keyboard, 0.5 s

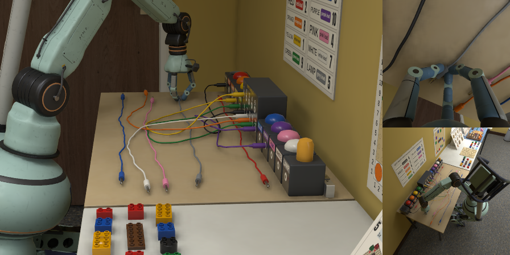R -33 539 2098, 4 100 0, -98 4 -18, 7, tips 0 -13 145, 8 9 143, -5 8 142. Base. Camera 1292, 0 29 96, 100 -1 0

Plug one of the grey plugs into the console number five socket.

> d13 r61 s37 e9 x3 thumb 0 -7 7 index 7 7 10 middle -4 7 6
